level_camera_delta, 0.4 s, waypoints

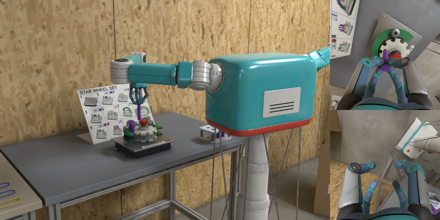R 631 492 1895, 1 100 0, -96 1 -27, 56, tips 0 -35 123, 34 0 123, 0 35 123, -34 0 123. L -133 412 1718, 0 100 -1, 94 0 33, 13, tips 0 14 122, 12 0 122, 0 -13 122, -14 0 122. Base. Camera 1494, 0 25 97, 100 0 0

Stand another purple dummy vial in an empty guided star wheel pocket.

R500500500500500500499i500500500m500499500r500500500 L473515492499485501487t500481488i472500480m500529479r528500480 B500500500
